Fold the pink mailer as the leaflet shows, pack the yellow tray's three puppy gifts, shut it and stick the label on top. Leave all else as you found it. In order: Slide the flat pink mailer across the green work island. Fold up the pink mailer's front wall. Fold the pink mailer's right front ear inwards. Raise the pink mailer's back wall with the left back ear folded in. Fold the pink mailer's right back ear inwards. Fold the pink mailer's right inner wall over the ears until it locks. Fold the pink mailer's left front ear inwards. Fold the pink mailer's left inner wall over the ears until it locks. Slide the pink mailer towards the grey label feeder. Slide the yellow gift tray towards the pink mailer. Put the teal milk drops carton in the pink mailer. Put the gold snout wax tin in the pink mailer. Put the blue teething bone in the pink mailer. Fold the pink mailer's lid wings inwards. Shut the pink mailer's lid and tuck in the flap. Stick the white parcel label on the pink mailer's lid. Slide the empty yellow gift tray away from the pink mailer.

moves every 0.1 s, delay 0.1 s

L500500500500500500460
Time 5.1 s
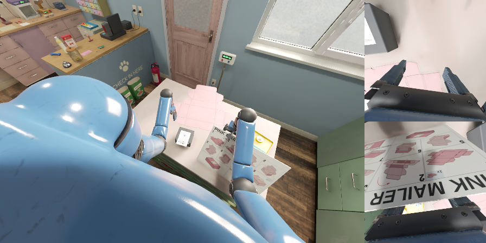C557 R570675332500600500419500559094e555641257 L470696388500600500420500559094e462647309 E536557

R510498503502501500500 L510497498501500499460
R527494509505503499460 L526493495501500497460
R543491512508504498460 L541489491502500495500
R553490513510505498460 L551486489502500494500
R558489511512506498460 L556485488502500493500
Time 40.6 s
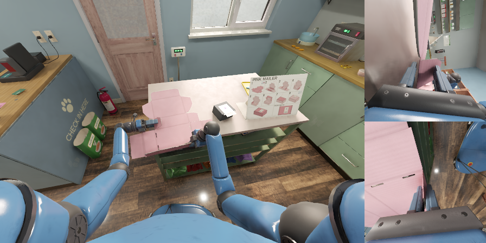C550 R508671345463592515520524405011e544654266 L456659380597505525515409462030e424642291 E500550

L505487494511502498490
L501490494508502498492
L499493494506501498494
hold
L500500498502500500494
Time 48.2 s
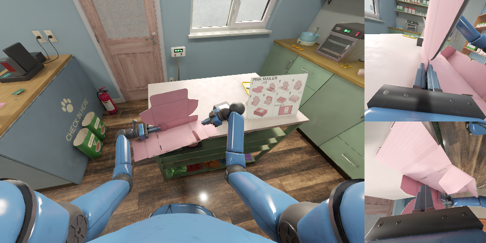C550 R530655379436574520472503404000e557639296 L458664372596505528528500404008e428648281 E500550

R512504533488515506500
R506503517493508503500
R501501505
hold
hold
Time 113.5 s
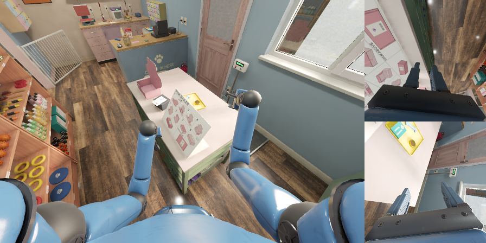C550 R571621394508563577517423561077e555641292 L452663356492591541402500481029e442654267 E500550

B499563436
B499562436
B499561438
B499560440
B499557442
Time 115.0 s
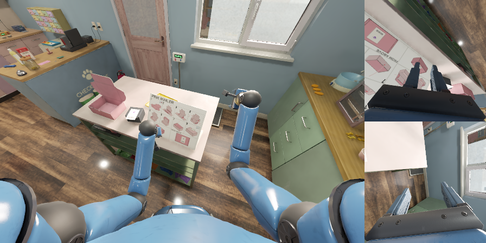C550 R571621394509563577517423561077e557641293 L452663355492591541402500481029e444654266 E500550

B499515485
B499510490
B499505495
B501502498
B503504501
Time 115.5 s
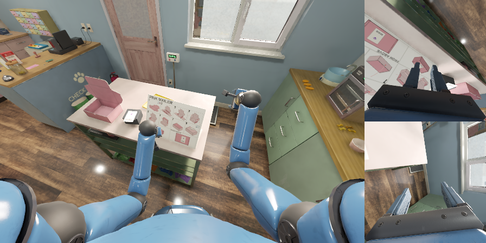C550 R571621394509563577517423561077e557641294 L452663355492591541402500481029e445654266 E500550

B505509502
B508514503
B511519503
B514523504
B516527505
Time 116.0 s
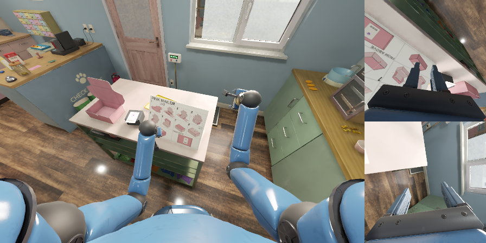C550 R571621394508563577518423561077e555641295 L452663356492591541402500481029e443654266 E500550

B519531506
B521534507
B523537507
B524541508
B526545509
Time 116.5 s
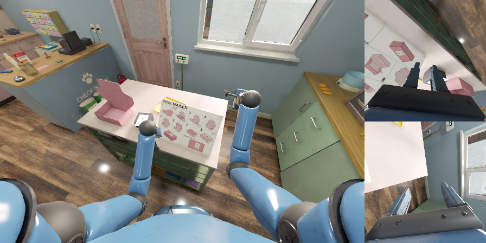C550 R571621394508563577518423561077e556641294 L452663355492591541402500481029e444654265 E500550

B528548509
B530550510
B532553510
B533555511
B533556511
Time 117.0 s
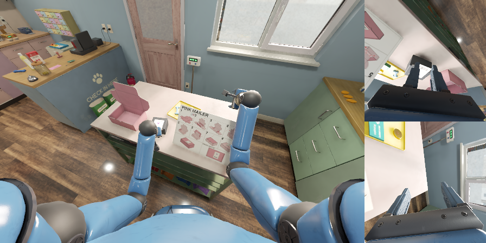C550 R571621394508563577518423561077e557641294 L452663356492591541402500481029e444654266 E500550

B534558511
B535560511
B536560511
B536560512
B536560512
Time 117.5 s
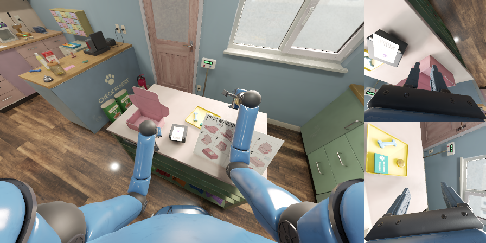C550 R571621394509563577517423561077e553641296 L452663355492591541402500481029e441654267 E500550

B536561512
B535560511
B535559511
B534557511
B533555511
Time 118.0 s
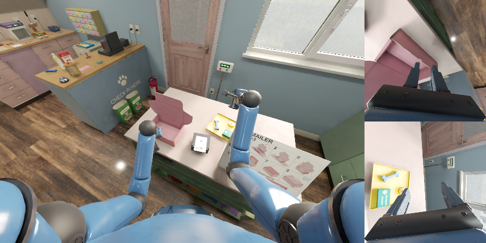C550 R571621394509563577517423561077e554641295 L452663355492591541402500481029e442654267 E500550

B532554511
B531552510
B529549509
B527546509
B526543509
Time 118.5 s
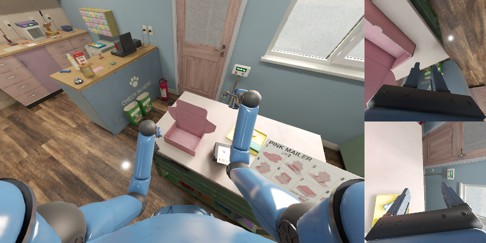C550 R571621394509563577517423561077e555641295 L452664355493591541402500481029e443654266 E500550

B524540508
B522536507
B519532506
B517529505
B515525505
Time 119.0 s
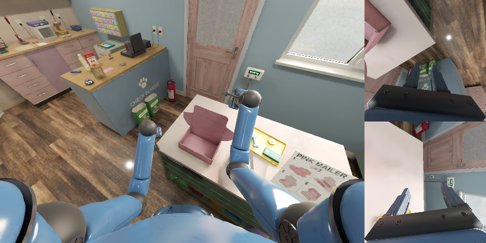C550 R571621394509563577517423561077e556641294 L452664355493591541402500481029e444654266 E500550

B513521504
B510516503
B507511502
R502500499500500500500 B504507502
hold
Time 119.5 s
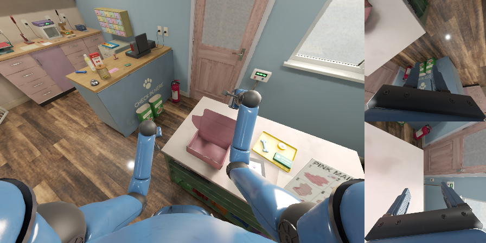C550 R571621394509563577517423561077e557641293 L453664355493591541402500481029e445654265 E500550

hold
R501499498
hold
hold
hold
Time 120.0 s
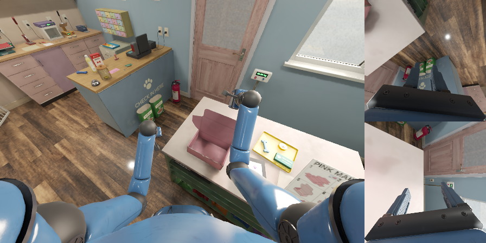C550 R571621394509563577517423561077e557641294 L452663356492591541402500481029e444654266 E500550

hold
hold
hold
R512508491496503499500
R525517483492505499500
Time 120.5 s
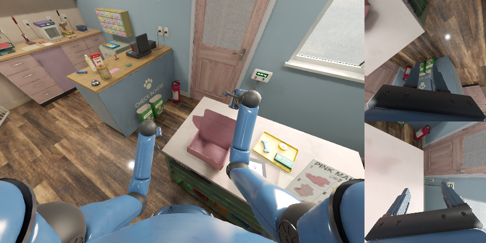C550 R572621394509564577517423562077e557641293 L452663355492591541402500481029e445654265 E500550

R534524478489507499500
R540527474487509498500
R543529471486510497500
R542529471486509497500
R541529472486509498500
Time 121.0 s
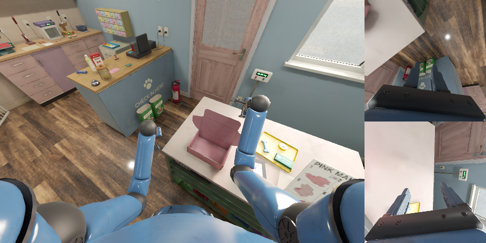C550 R590634382521577560525436573077e562643289 L452663355492591541402500481029e445654265 E500550

R541528472486510498500
R541528471486510497500
R541528470486509497500
R541527470486509498500
R541527471486510498500
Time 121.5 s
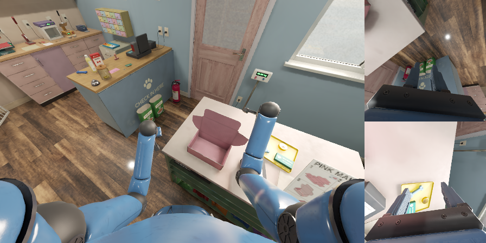C550 R615652364533589530537458583077e569644285 L452663355492591541402500481029e445654265 E500550

R541527471486510497500
R541527471486509497500
R540526471486509498500
R540526470486509498500
R540526470487509497500
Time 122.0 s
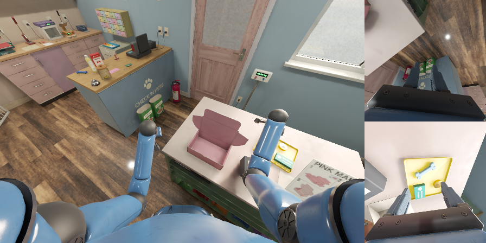C550 R637667348539592499551479583077e576642285 L452663355492591541402500481029e445654265 E500550

R540525471487509497500
R539525471486509497500
R537524473487509497500
R530520478489507498500
R522513484493505498500
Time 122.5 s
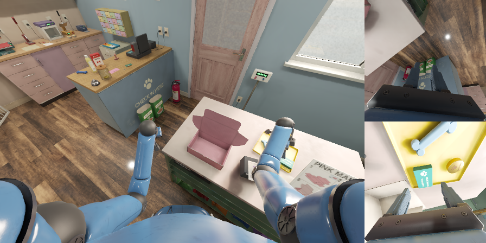C550 R658681332541586469564497577077e585635288 L452663355492591541402500481029e445654265 E500550

R511506492496503499500
R503501497
hold
hold
hold
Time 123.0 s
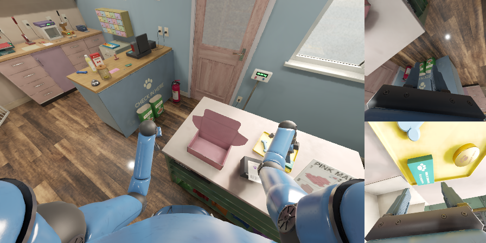C550 R663683329540584463567500574077e588634289 L452663355492591541402500481029e445654265 E500550

hold
R501512500505500505500
R501522498509500509500
R501524497508500508500
R500522498505499505500
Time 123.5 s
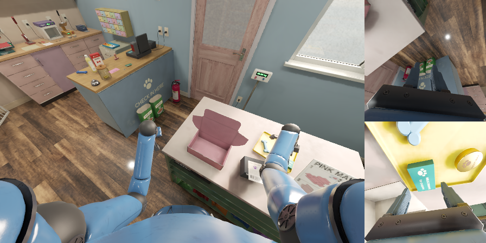C550 R663691328532590471567500574077e590634287 L452663355492591541402500481029e445654265 E500550

R500519499
R500516500
R500509501500500500500
hold
hold
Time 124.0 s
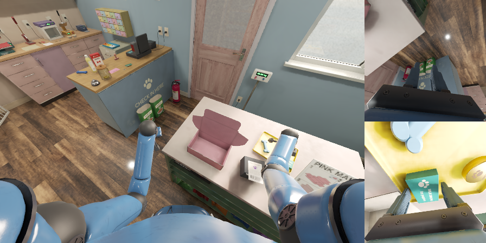C550 R663698328531591473566500575077e591633286 L452663355492591541402500481029e445654265 E500550

R500499500500500500479
hold
hold
hold
hold
hold
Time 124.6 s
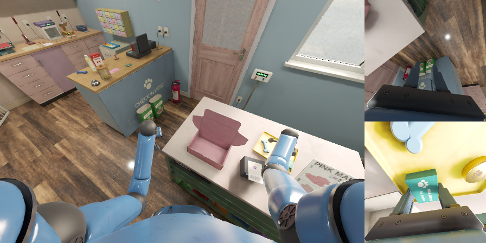C550 R663698328530591473566500575059e591633287 L452663355492591541402500481029e445654265 E500550

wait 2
R500483499
R497468499500498500500
R485465498500490500500
R472469496500481500500
R461473494500473500500
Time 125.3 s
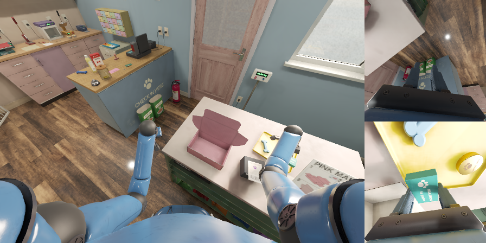C550 R659686328533591477558500581059e583640281 L452663355492591541402500481029e444654265 E500550

R453477493500467500500
R448481492499464500500
R447484492499464500500
R445488493499464500500
R445491492499464500500
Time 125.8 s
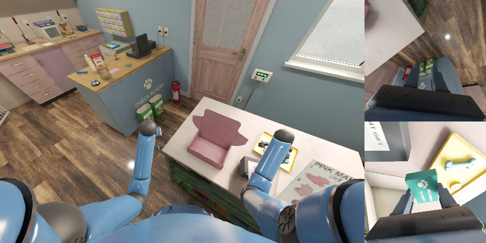C550 R633674324541591501499499600059e563654263 L452663355492591541402500481029e445654265 E500550

R443493492500464501500
R442494492500464501500
R442495492500466500500
R442495494500468500500
R444497501499472501500
